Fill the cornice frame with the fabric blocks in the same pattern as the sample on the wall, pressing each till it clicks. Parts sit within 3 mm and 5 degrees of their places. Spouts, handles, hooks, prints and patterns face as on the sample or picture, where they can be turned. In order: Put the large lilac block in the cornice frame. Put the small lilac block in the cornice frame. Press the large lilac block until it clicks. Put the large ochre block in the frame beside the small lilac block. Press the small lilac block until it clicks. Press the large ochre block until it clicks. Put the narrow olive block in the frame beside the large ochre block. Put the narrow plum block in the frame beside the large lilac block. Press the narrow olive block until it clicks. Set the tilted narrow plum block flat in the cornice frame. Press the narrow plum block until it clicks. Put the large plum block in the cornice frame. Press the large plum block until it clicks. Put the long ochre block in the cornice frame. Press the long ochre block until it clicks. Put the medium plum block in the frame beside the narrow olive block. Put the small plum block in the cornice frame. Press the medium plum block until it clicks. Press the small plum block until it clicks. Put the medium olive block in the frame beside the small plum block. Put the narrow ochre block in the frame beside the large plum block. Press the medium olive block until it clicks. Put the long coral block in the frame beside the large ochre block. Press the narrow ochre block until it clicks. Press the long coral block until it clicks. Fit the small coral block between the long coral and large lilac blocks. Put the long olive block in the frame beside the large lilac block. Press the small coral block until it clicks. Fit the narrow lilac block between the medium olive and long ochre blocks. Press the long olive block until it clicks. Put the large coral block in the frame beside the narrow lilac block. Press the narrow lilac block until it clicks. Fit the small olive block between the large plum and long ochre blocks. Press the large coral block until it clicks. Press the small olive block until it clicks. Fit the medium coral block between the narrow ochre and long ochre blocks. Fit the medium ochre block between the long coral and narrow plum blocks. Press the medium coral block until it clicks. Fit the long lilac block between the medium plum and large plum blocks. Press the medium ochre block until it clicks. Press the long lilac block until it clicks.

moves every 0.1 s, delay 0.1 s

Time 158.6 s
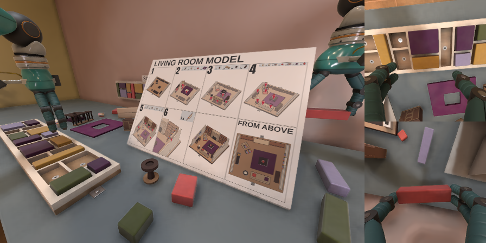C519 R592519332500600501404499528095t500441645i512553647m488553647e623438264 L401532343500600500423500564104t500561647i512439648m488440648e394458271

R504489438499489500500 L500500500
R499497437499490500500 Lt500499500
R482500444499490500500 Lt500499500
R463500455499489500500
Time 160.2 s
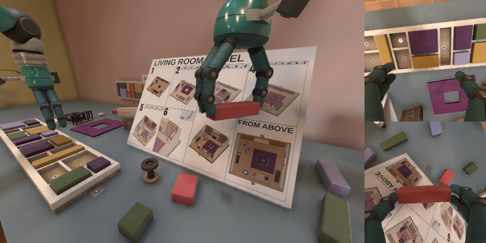C519 R519510307500600499407500464095t500441645i512553647m488553647e586426288 L401531343501600500424501565114t500566646i512435647m488435647e394458271

R441510519501490501500e445515518
R446518518501490501500e448520515
R462529513500491501500e460521511
R478538507500492500500e474523509
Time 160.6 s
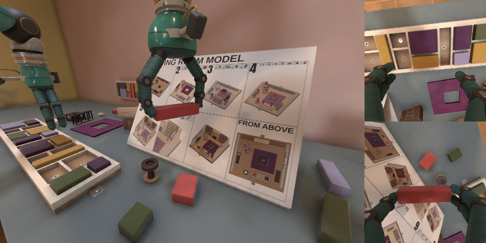C519 R494514315500600500414500450095t500441645i512553647m488553647e561431296 L401530343500600500424500565114t500566646i512435647m488435647e394458270

R491535504501494500500
R497528502501495501500
R500515500
hold
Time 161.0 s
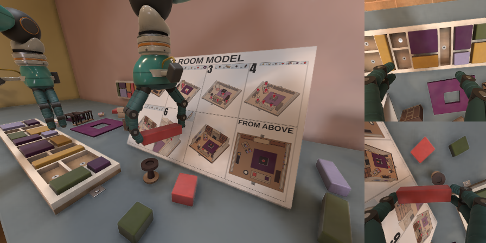C519 R487526317501600499418500442095t500441645i512553647m488553647e553440300 L401531343501600500424501565114t500566646i512435647m488435647e394458270

hold
hold
hold
B501502500
B503505500
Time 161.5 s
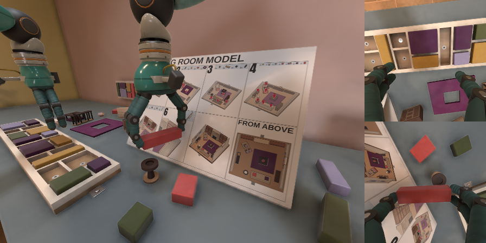C519 R487529317500600500419500441095t500441645i512553647m488553647e553441300 L401531343501600500424501565114t500566646i512435647m488435647e393458270

B506508500
B508512500
B510516500
B512519500
